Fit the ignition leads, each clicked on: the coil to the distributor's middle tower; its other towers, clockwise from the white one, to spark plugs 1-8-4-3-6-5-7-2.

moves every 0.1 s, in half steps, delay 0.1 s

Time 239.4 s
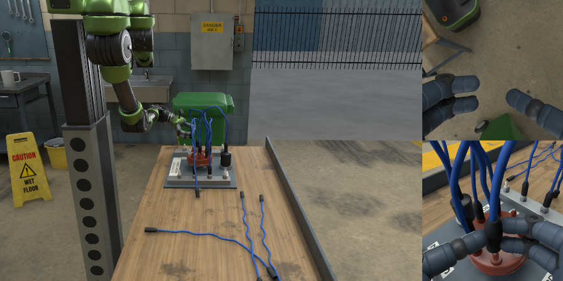C522 R480648637570542442436500423010t500487628i512515629m488514631e424608571 L376577789492595470421512560026t500522630i512479631m488479630e407561718

R505520492t500514493i500484489m500481485
Rt500511496i500487492m500484488
hold
Rt500513494i500489493
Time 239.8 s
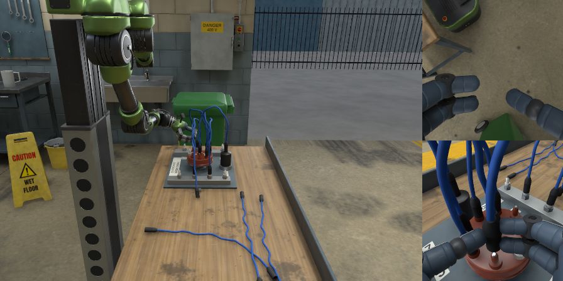C522 R482652636570542442437500423011t500485631i512514628m488514630e424608570 L376577789492595470421512560026t500522630i512479631m488479630e407560718

hold
Rt500515491
hold
R501498497
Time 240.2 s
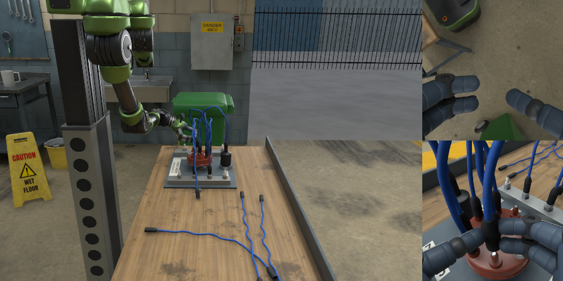C522 R482652636570542442437500423012t500485631i512513628m488513630e424608570 L376577789492595470421512560026t500522630i512479631m488479630e407560718

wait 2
R501500497
hold
Rt500515491i500491495m500485490
R499504498499500498500
R499514498500500496500
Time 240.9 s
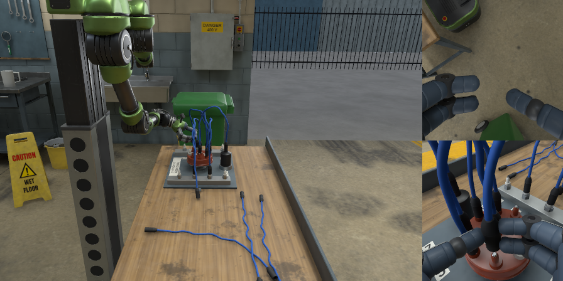C522 R482652636570542442437500423012t500485631i512513628m488513630e424608570 L376577789492595470421512560026t500522630i512479631m488479630e407560719

R497522499499500494500
R497524499
R497524499t500516490
R499522498
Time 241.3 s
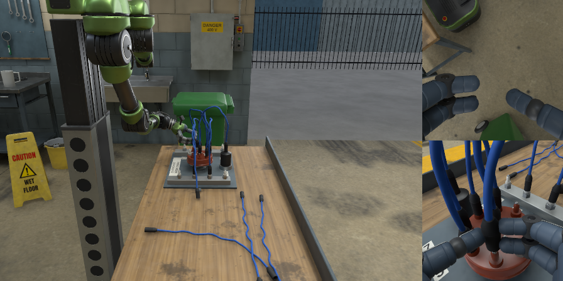C522 R482655636571539442436501423012t500485631i512513628m488513630e424607572 L376577789492595470421512560026t500522630i512479631m488479630e407560718

R501520497
R501520497
R500524496
R500530496
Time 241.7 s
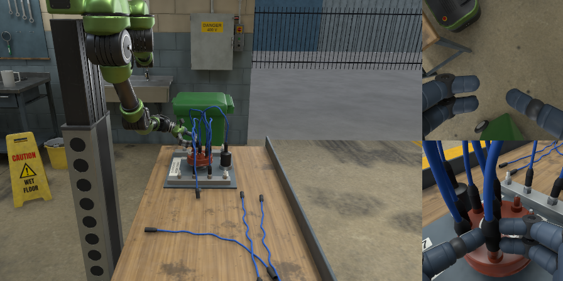C522 R482659636571539442437502423011t500485631i512513628m488513630e424606574 L376577789492595470421512560026t500522630i512479631m488479630e407560718

R500534496
R501540494500500500500t500518488i500489494m500484489
R500536493t500519486i500488493m500482488
R503528493t500521482i500486493m500483491
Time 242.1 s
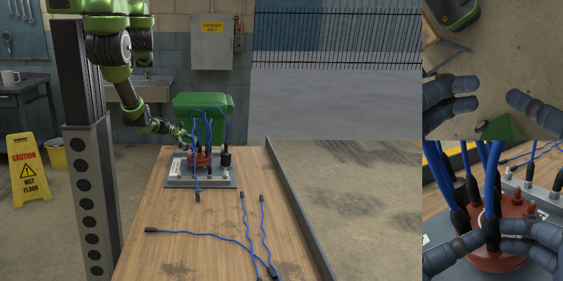C522 R481663636572539442437502423010t500486629i512514628m488513629e425603578 L376577789492595470421512560026t500522630i512479631m488479630e407560718

R504518491
R505508490t500519485
R504498491i500485492m500483491
R504492491
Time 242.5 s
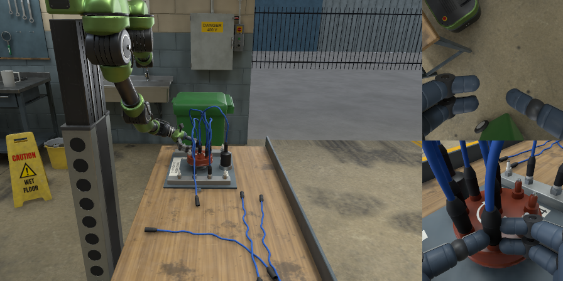C522 R481666637572539442437502423008t500489627i512514629m488513629e425601580 L376577789492595470421512560026t500522630i512479631m488479630e407560719

R504488491
hold
hold
hold
